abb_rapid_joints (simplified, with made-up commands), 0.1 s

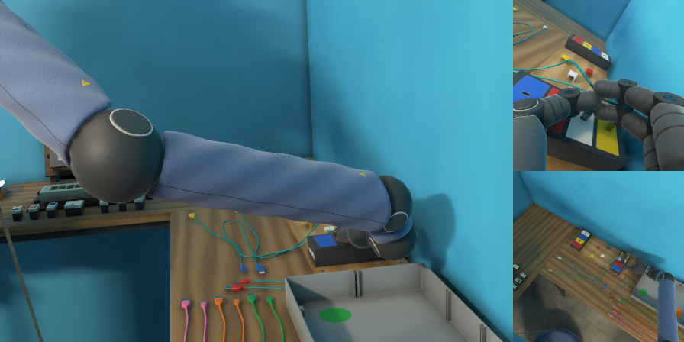R joints 42 43 -55 64 -46 48 85, 863 -228 94, 20 96 -17, 88 -10 46, 0, tips 0 -8 159, 15 3 160, -15 5 160. Torso joints 861. Base. Camera 340 -1481 537, 23 94 -24, 97 -25 -6
MoveAbsJ [41.6,42.8,-55.5,63.9,-45.7,48.0,84.6], v10, fine, tool0;
g_MoveTo 0.0;
Set_thumb [0.0,-8.2,158.9];
Set_index [15.2,3.4,160.4];
Set_middle [-15.2,4.6,160.4];
Set_torso [861.4];
Set_base [0.0,0.0,0.0];

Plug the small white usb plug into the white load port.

MoveAbsJ [42.0,43.0,-56.5,64.2,-46.0,45.7,84.4], v80, fine, tool0;
Set_thumb [0.0,-1.3,154.0];
Set_index [15.2,-2.6,157.4];
Set_middle [-15.2,-2.5,156.4];
